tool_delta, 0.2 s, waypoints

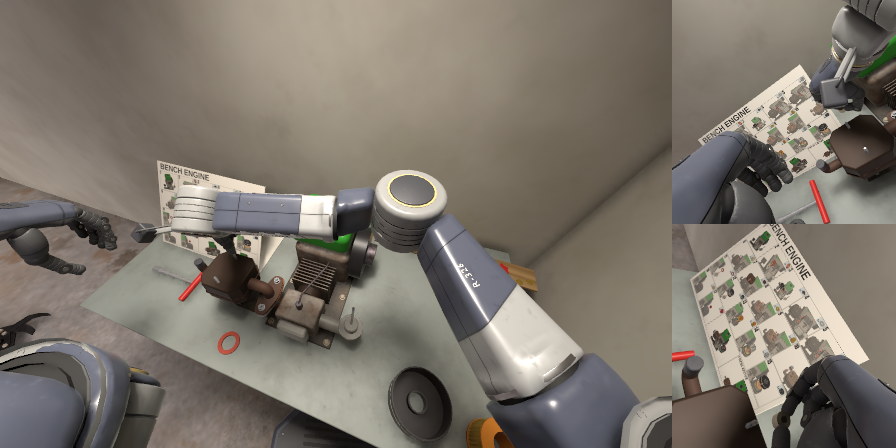R -252 442 340, 1 100 -1, -34 1 94, 3, tips 18 33 106, 18 58 108, 7 44 64, -10 42 57, -22 41 52. L -411 313 218, 1 100 0, -25 0 -97, 35, tips 15 -22 124, 21 -72 126, 4 -72 125, -13 -73 121, -28 -74 110. Base. Head 5 47. Camera 675, 0 73 68, 100 0 0

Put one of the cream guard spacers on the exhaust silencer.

R512504513499501498497t500502498i500495498m500500500r500500500l500500500 L500500500t500500501i500500500m500500500l499501500 B500500500
